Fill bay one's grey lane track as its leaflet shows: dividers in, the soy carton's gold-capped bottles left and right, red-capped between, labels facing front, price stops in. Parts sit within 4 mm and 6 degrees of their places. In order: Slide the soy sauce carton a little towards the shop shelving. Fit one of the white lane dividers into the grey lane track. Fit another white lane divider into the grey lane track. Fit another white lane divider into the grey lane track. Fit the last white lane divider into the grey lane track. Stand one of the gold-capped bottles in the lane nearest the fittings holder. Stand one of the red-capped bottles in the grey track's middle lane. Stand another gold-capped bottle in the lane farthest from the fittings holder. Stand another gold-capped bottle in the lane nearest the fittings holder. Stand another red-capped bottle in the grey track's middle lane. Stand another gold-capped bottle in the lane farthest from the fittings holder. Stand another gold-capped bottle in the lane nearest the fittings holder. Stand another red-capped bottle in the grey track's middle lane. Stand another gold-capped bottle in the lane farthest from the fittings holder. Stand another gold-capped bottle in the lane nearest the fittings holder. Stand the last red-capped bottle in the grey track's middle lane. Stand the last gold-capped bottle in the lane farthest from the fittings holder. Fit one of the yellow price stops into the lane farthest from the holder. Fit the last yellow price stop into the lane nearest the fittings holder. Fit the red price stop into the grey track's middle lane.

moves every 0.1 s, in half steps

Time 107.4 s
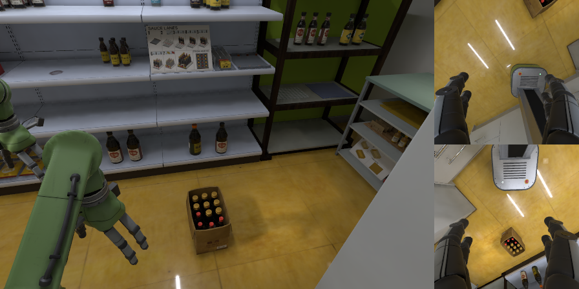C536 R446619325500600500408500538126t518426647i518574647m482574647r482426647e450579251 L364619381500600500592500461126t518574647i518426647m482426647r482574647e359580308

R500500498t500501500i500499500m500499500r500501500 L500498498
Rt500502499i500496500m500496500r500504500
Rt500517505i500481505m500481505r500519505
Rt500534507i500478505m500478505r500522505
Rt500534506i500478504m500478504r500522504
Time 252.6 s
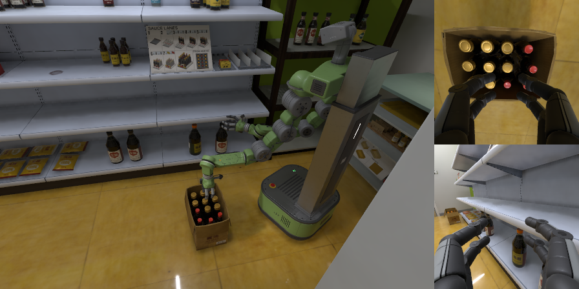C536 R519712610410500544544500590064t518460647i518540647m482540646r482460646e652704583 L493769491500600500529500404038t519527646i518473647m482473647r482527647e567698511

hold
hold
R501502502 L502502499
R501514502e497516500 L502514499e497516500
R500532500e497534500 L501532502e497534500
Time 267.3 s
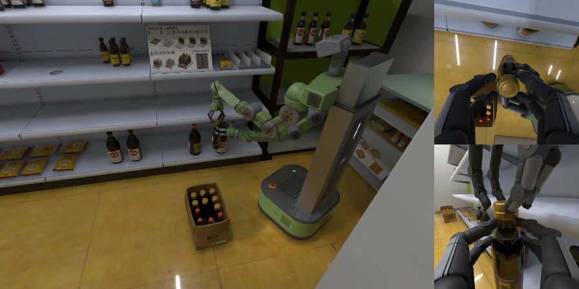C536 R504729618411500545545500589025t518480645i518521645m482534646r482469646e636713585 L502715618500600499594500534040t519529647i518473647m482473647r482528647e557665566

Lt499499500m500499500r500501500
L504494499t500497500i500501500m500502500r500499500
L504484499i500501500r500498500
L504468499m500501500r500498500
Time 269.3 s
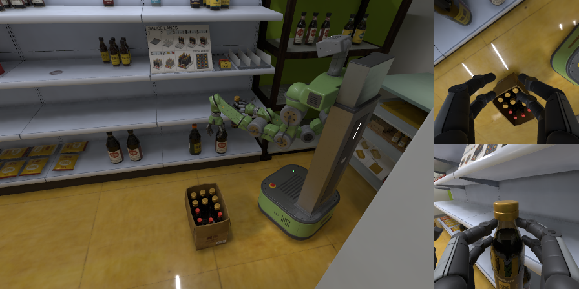C536 R538687631420502560560500580025t518481645i518521645m482534646r482469646e658716586 L501722585500600500594501467038t519527647i518473647m482473647r482527647e565681544

R520386533500514500500 L501534432499538498500
R516382528500514500500t500528485m500449474 L499534430500540500500
R511382522500512500500 L499536430500540500500
R504380517501512502500 L501536432498540501500
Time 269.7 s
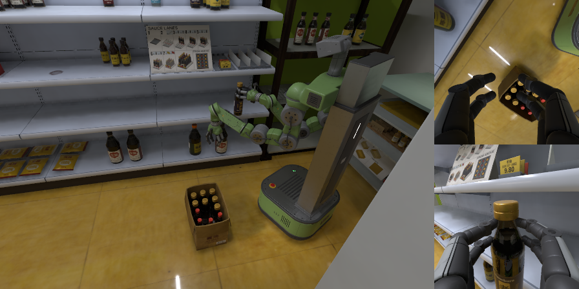C536 R542661638427502568568500573025t518480645i518521645m482534646r482469646e647708588 L501731568500600501579500439038t519527647i518473647m482473647r482527647e568688537

R500380513501512502500 L499536433498538501500
R498380510500512500500 L499534433500538500500
R499378508500512500500 L498534432500540500500
R499380508498512501500 L501534432498540501500
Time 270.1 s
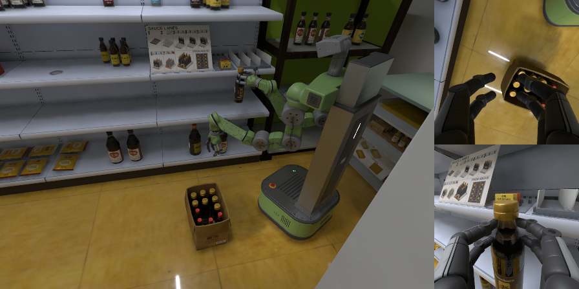C536 R541639641433502574574500567025t518480645i518521645m482534646r482469646e631694589 L500738556500600501561501421038t519527647i518473647m482473647r482527647e571696531

R498382510498512501500 L500532435498540501500
R498380510500512500500 L499532436500540500500e505536481
R499380508500512500500 L499532436500538500500
R499380508500510500500 L500532438497538500500
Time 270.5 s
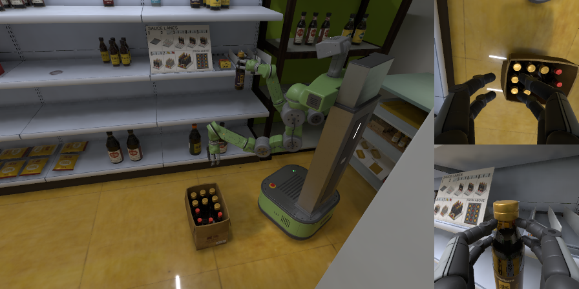C536 R540612644441503581581500559025t518480645i518521645m482534646r482469646e618675589 L500747540500600501532501405038t519527647i518473647m482473647r482527647e573703526

R499378508501510502500 L500530438498540501500
R513388515501510502500e493394504 L500530438500540500500e502518490
R532398526501510502500 L499530439500538500500e503520482
R555422535 L500528440498538501500
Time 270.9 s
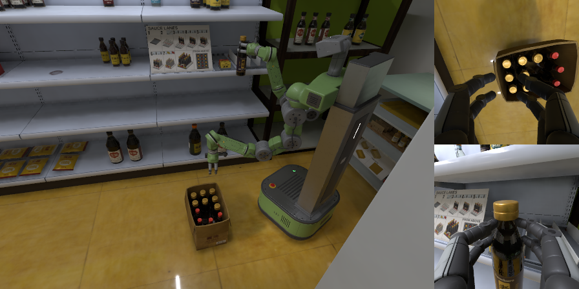C536 R542588648447503585585501553025t518480645i518521645m482534646r482469646e614654590 L499754527501600501503501400038t519527647i518473647m482473647r482527647e574707522

R566456539500502500500 L501530442498540501500
R562478534 L500528443498540501500
R545490523 L500528443498540501500
R526492510 L501530442498540501500
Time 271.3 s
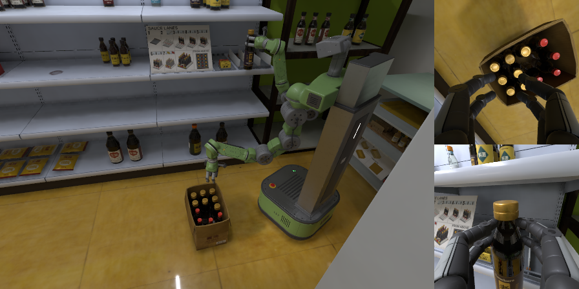C536 R553583654448503585585501552025t518480645i518521645m482534646r482469646e617652595 L499760516501600500478501403038t519527647i518473647m482473647r482527647e574712519

L500528443500540500500
L500528443500538500500
R504496499 L498526444500538503500
L500528443500540503500
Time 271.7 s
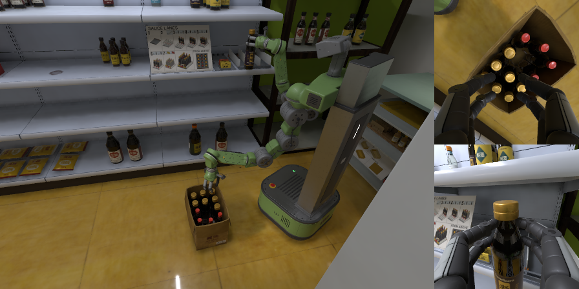C536 R555583655448503585585501552025t518480645i518521645m482534646r482469646e617652596 L498768502501600501448501415038t519527647i518473647m482473647r482527647e573714515

L501526445498540501500
Rt501528486 L499526446498540501500
L499528446498540501500
L501528445498540501500
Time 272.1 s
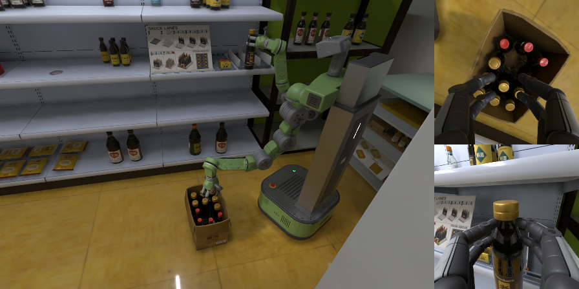C536 R555583655448503585585501552025t519480645i518521645m482534646r482469646e617652596 L498774491501600500425501434038t519527647i518473647m482473647r482527647e572715511

L501528445498540501500
L500526443498538501500
L499526446500538503500
L500524453500534503500
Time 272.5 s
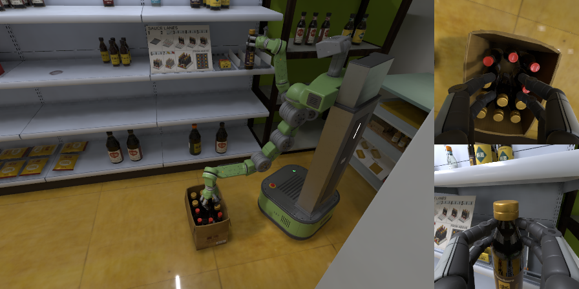C536 R555583655448503585585501552025t519480645i518521645m482534646r482469646e617652596 L498780479501600500409501458038t519527647i518473647m482473647r482527647e569714507

L502518465498526501500
L501508479498516501500
hold
L502498499
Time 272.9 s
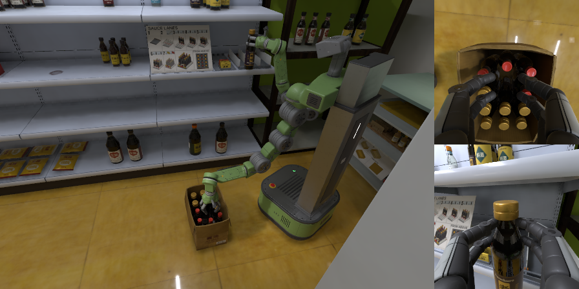C536 R555583655448503585585501552025t519480645i518521645m482534646r482469646e617652596 L497783473500600500404500470038t519527647i518473647m482473647r482527647e568714505

hold
L502498499500500500500
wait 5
L501498502
R506496501
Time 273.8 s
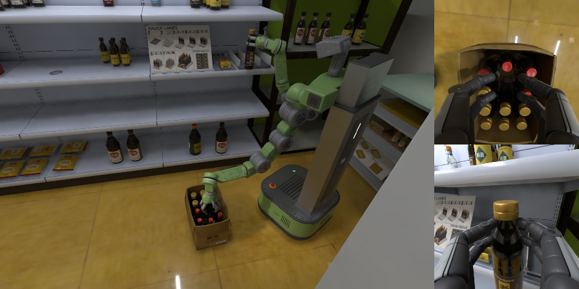C536 R555583655448503585585501552025t519480645i518521645m482534646r482469646e617652596 L498783473501600500404500470038t519527647i518473647m482473647r482527647e568714505

L500498500
L500498500
hold
Rt500527487i500458475m500449473
R502494509501502502500 L500508500500498500500
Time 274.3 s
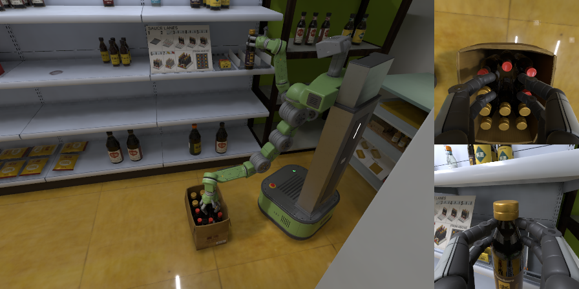C536 R555583656448503585586501552025t519480645i518521645m482534646r482469646e617652596 L497784473500600500405500470038t519527647i518473647m482473647r482527647e568714505

R499496521503502503500 L500520500500494500500
R494496544504504502500 L499538498501488502500
R490496563505506503500 L497548497500484503500
R487494575 L499550498498486501500
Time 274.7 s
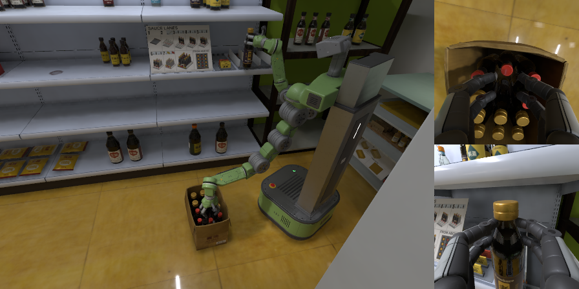C536 R553583664451500587587501549025t518480645i518521645m482533646r482469646e616652601 L497791473501600500407501463038t519527647i518473647m482473647r482527647e566714504

R484498581 L499544498498490501500
R486494584 L499538498
R486496584 L502534499501498502500
R485502582 L502528499
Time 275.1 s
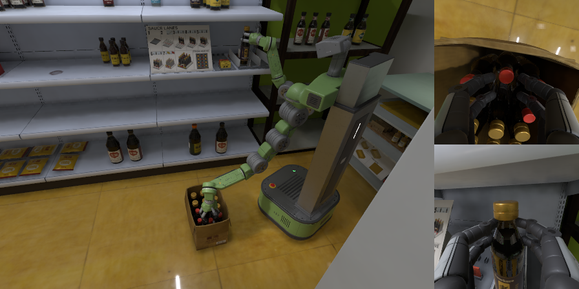C536 R548583685451500587587501549025t518480645i518521645m482533646r482469646e616649611 L497801473501600500409501459038t519527647i518473647m482473647r482527647e563713502

R485508582 L502522499
R485510582 L501510502
R487508581
R487502581
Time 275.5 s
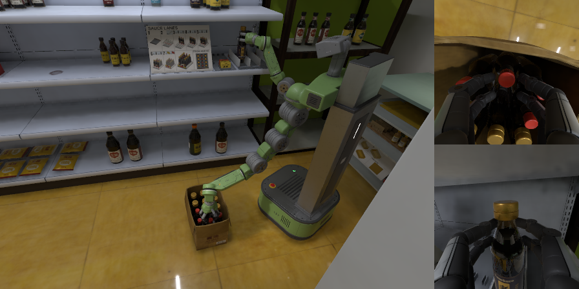C536 R544587701451500587587501549025t518480645i518521645m482533646r482469646e617646621 L497804473500600500409501459038t519527647i518473647m482473647r482527647e562712502

R485496582
R485492582
R487494581
R487492575
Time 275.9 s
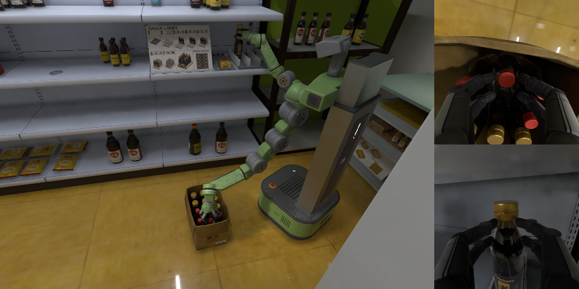C536 R540587721451500587587501549025t518480645i518521645m482533646r482469646e617638630 L497804473500600500409500459038t519527647i518473647m482473647r482527647e562712502

R489492569
R492490553
R496492539
R497494528
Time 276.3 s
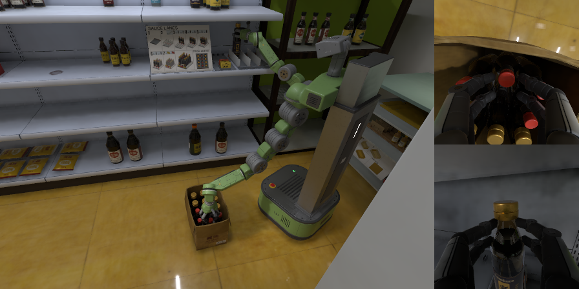C536 R537587733451500587587501549025t518480645i518521645m482533646r482469646e618628635 L497804473500600500409500459038t519527647i518473647m482473647r482527647e562712502

R499498521
R502502512
R504504502
hold
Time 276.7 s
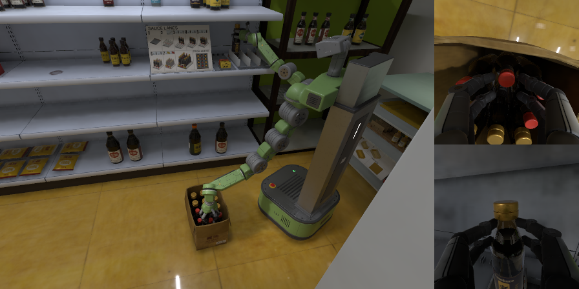C536 R536589736451499587587501549025t518480645i518521645m482533646r482469646e619626636 L497804473500600500409500459038t519527647i518473647m482473647r482527647e562712502

hold
hold
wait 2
R505498496t500514495i500477491m500471491r500529491 Lt500494500i500505500m500505500r500495500
Rt499500500i500499500m500499500r500501500
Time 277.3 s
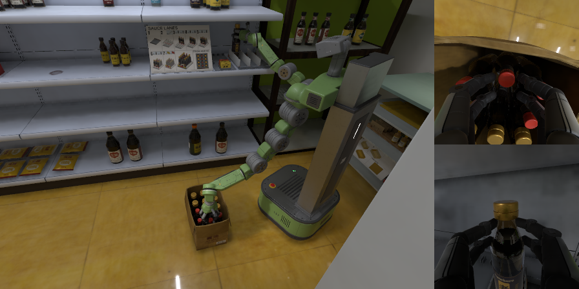C536 R536589735451499587587501549026t518480645i518521645m482534646r482468646e619627636 L497804473500600500409500459033t519524647i518475647m482475647r482525647e562712502

Rt500499500i500501500m500501500r500499500 Lt500494500i500505500m500505500r500495500
R504498499t500499500i500501500m500501500r500499500 Lt500494500i500505500m500505500r500495500
Rt501499500i500501500m500501500r500499500 Lt500494500i500505500m500505500r500495500
Rt500498500i500502500m500502500r500498500 Lt500499500i500502500m500505500r500495500
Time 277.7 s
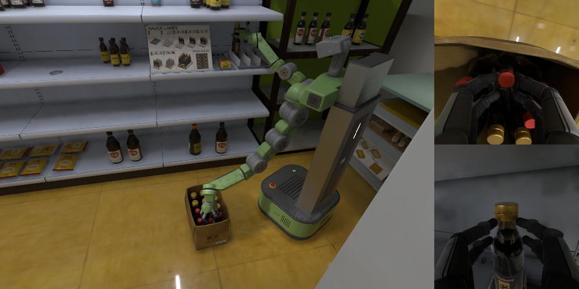C536 R537588735451499587587501549030t518478645i518524646m482536646r482466646e619627636 L497804473500600500409500459024t519519648i518479647m482481647r482519647e562712502

Rt500488500i500513500m500508500r500492500 Li500500499m500505500r500495500
Rt500484501i500517500m500511500r500490500 Lm500505500r500495500
Ri500514500m500508500r500493500 Lm500505500r500495500
Rt500493500m500503500r500498500 Lm500505500r500495500
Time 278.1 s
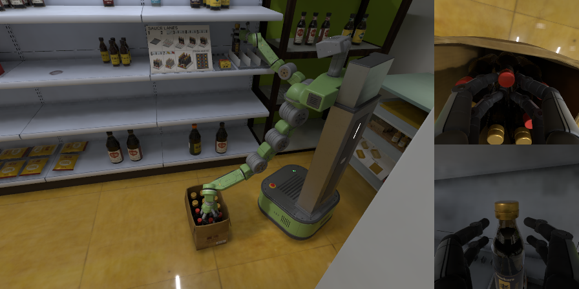C536 R536589735451499587587501549061t518462646i518539646m482545646r482458646e618627636 L497804473500600500409500459026t519520647i518478646m482486647r482514647e562712502

Rt500497500m500498500r500502500 Li500499500m500505500r500495500
Rm500497500 Lm500505500r500495500
Ri500500501m500496500 Lm500505500r500495500
Rm500496500 Lm500505500r500495500
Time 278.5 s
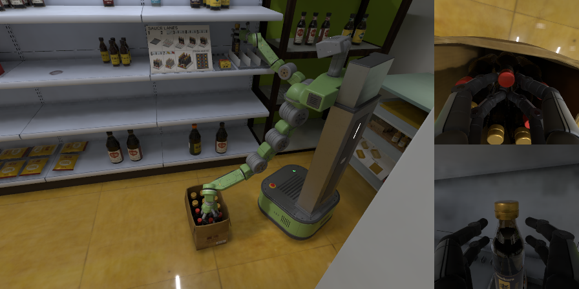C536 R536589735451499587587501549064t518460646i518540646m482542646r482460646e619627636 L497804473500600500409500459026t519520647i518477646m482492647r482508647e562712502

Lt500494498i500505499m500505498r500495498
Lt500486494i500518494m500516491r500484491
Lt500478490i500528488m500526483r500474483
Lt500477489i500531485m500528481r500472481
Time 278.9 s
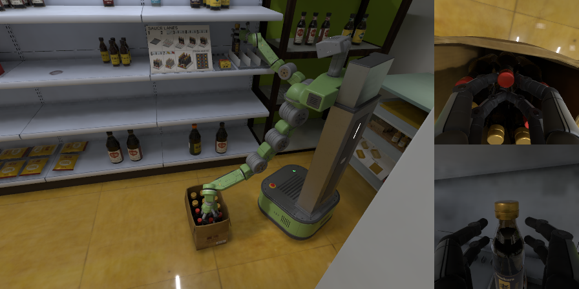C536 R536589735451499587587501549064t518460646i518540647m482540646r482460646e619627636 L497804473500600500409500459021t519517646i518479646m482495645r482505645e562712502

R508498494 Lm500528482r500472482
R511498485
R520498471
R530496452499500498500
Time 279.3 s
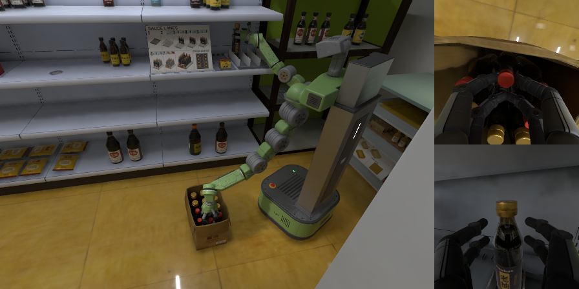C536 R539589731451499587587501549064t518460646i518540647m482540646r482460646e619631635 L497804473500600500409500459021t519516646i518480646m482495645r482505645e562712502

R539496431
R544498415
R543502405
R542502400
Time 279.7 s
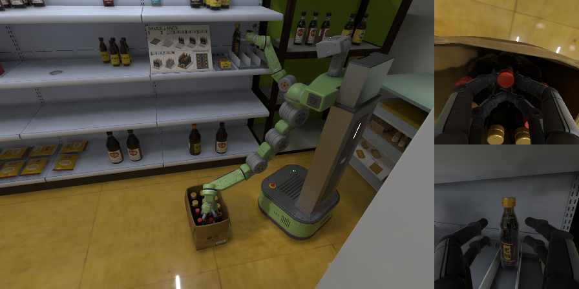C536 R548589712451500587587500549064t518460646i518540647m482540646r482460646e620645628 L497804473500600500409500459021t519516646i518480646m482495645r482505645e562712502

R544504399
R544504399
R544504399
R542504397
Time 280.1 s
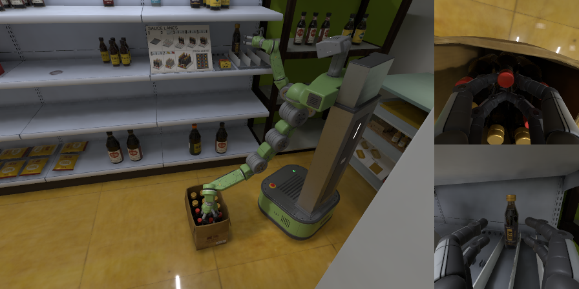C536 R556590691451499587587500549064t518460646i518540647m482540646r482460646e622655618 L497804473500600500409500459021t519516646i518480646m482495645r482505645e562712502

R542504397
R542504397
R538516398499500498500 L500492500
R529532403499498498500 L500482500
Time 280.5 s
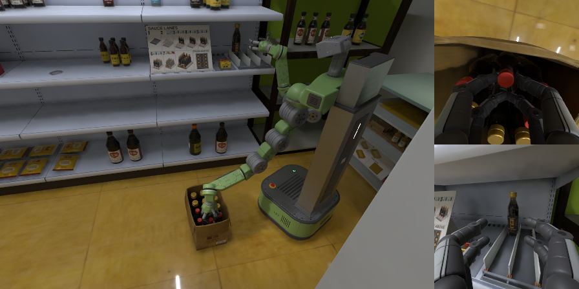C536 R563592671450500587587500550064t518460646i518540647m482540646r482460646e624662605 L497804473500600501409500459021t519516646i518480646m482495645r482505645e562712502

R514554413499494498500 L499468498498498501500
R498574429498490501500 L499452498
R485588445498488501500 L499436498
R477596457499488498500 L499416498
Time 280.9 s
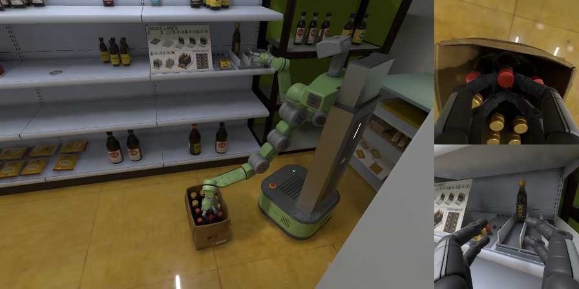C536 R562609654443500582582500557064t518460646i518540647m482540646r482460646e630676596 L497794473499600500409500458021t519516646i518480646m482495645r482505645e566714504

R473600458499486498500 L499398498500494500500
R473598458500486500500 L499386498499484498500
R475596461500486500500 L497380497499478498500
R472598460500486500500 L497376497500474500500
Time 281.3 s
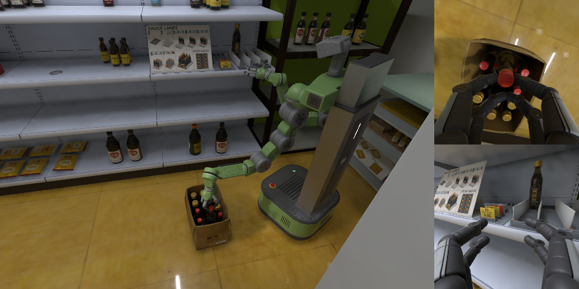C536 R556630645435500576576500565064t518460646i518540647m482540646r482460646e639691591 L496771473499600499415499447021t519516646i518480646m482495645r482505645e568713505

R474598459500486500500 L499376498502472499500
R474596459500486500500 L497378497500472497500
R475596461500486500500 L496380495500472497500
R472596460500486500500 L496380495500472497500e473456489
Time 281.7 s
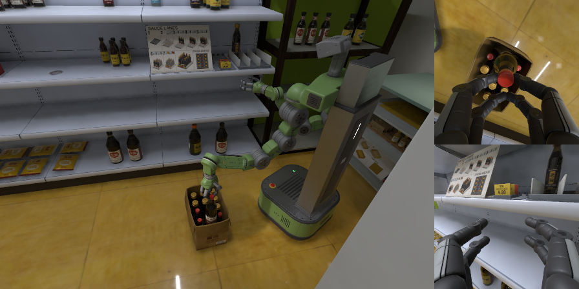C536 R550651636428500569569500572064t518460646i518540647m482540646r482460646e649703587 L496747473499600500428499431021t519516646i518480646m482495645r482505645e565706503

R474596459500488500500e521528493 L496382498500472497500e477440491
R474596459500488500500 L496388501499472498500
R474594459500486503500 L496412511502476499500
R475600461500486500500 L498454523502482499500
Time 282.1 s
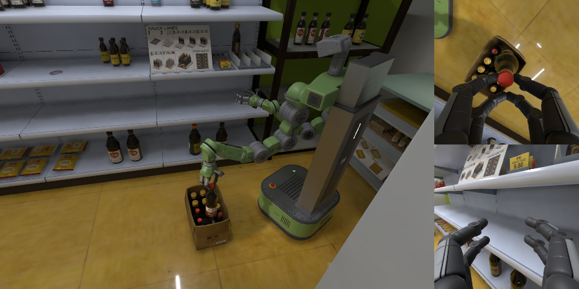C536 R544669628423500563563500577064t518460646i518540647m482540646r482460646e657711585 L495729473499600500440499420021t519516646i518480646m482495645r482505645e562693502

R472594460500488500500 L495482535500486497500
R472598460500488500500 L496492542499488498500
R474596459500486500500 L495490556500490500500
R474596459500488500500 L493488573500490500500
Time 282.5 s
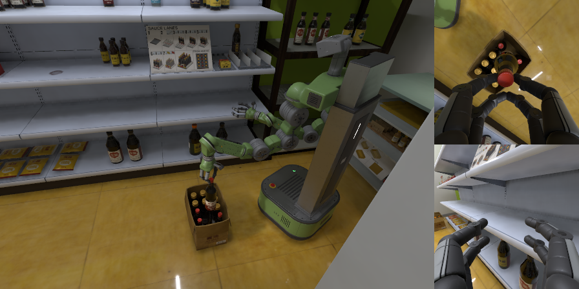C536 R537693618417500555555500583064t518460646i518540647m482540646r482460646e662716583 L494727485499600499449499414021t519516646i518480646m482495645r482505645e563692506

R474594459500488500500 L493488586502488499500
R474596459500488500500 L494490593502488499500
R471594462500488500500 L495488600500488500500
R466594466498488501500 L496486608500488500500
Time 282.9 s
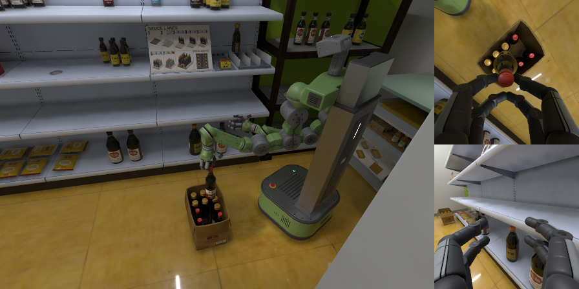C536 R530714610412500548548500588064t518460646i518540647m482540646r482460646e662719583 L492726505499600499457499410021t519516646i518480646m482495645r482505645e565690514

R459582479498490501500e487508497 L495486610502488499500e509444539
R452564498500494500500e456506500 L495486613502490499500e505446537
R456542510500496500500 L498482613500490500500
R469524513 L499480612502488499500
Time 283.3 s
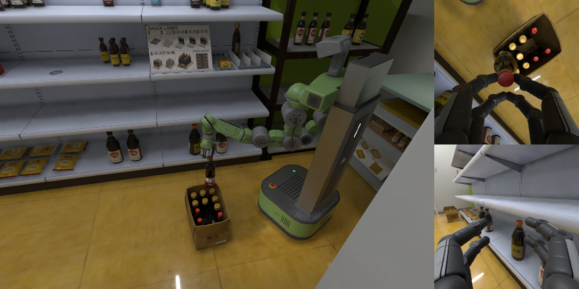C536 R520727609410500544544500590064t518460646i518540647m482540646r482460646e654720583 L491725530499600499464499407021t519516646i518480646m482495645r482505645e566682523

R484508508 L502478612502488499500
L507480611502488499500
L507476611500488500500
L508476613503488500500
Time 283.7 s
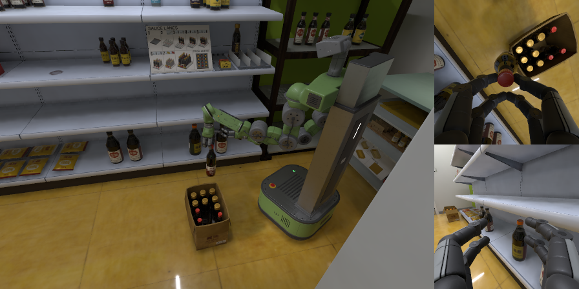C536 R519727610410500544544500590064t518460646i518540647m482540646r482460646e652719583 L492722554500600499473499404021t519516646i518480646m482495645r482505645e564677531

L512476612503490500500t500479491i500531485
L514476611502490499500
L515474609500488500500
L516474611500488500500
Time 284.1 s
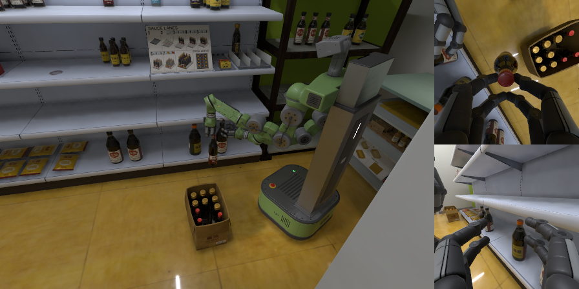C536 R519727610410500544544500590064t518460646i518540647m482540646r482460646e652719583 L494718577500600499482499402021t519517647i518480646m482495645r482505645e562672541

L520476608503490500500
L520478606503490500500e485482554
Re498502501 L519480598502492499500e483494555
L517482590502496499500
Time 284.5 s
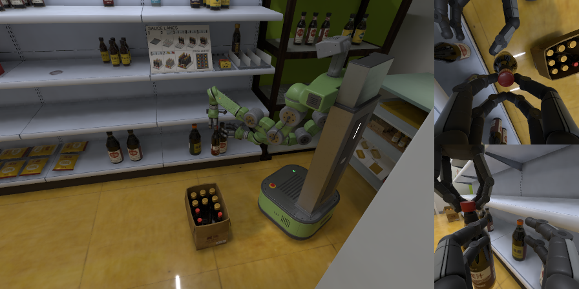C536 R519727610410500544544500590064t518460646i518540647m482540646r482460646e652720583 L497716597500600499488499401021t519517647i518480646m482495645r482505645e559669553

L517486580
L516490570
L513492557
Re498498501 L509492542e492502528
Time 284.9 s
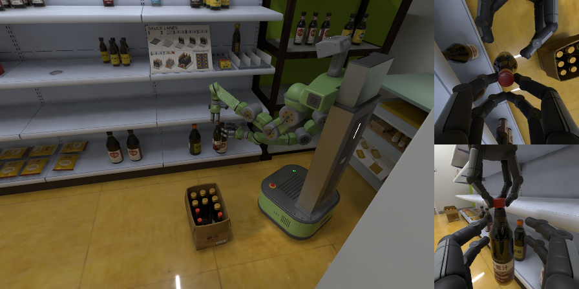C536 R519727610410500544544500590064t518460646i518540647m482540646r482460646e652720583 L501715614500600499488499401021t519517647i518480646m482495645r482505645e557665562

L507492530
L505492522
L506492513
L504492507
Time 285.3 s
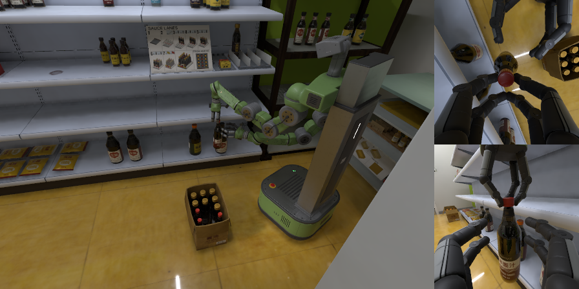C536 R519727610410500544544500590064t518460646i518540647m482540646r482460646e652720583 L501715618500600499488499401021t519517647i518480646m482495645r482505645e556666566

L504492505
hold
hold
hold
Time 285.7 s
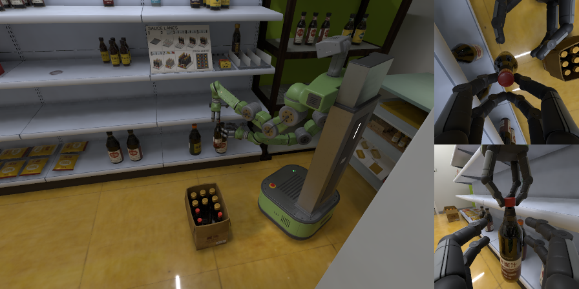C536 R519727610410500544544500590064t518460646i518540647m482540646r482460646e652720583 L501715619500600499488499401021t519517647i518480646m482495645r482505645e556666566

hold
hold
hold
hold
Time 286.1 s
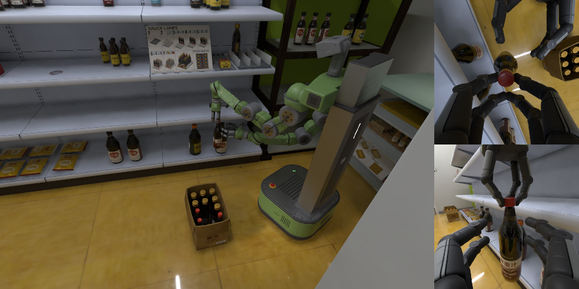C536 R519727610410500544544500590064t518460646i518540647m482540646r482460646e652720583 L501715619500600499488499401021t519517647i518480646m482495645r482505645e556666566

R500498500 L503492497
hold
hold
L504492499
hold
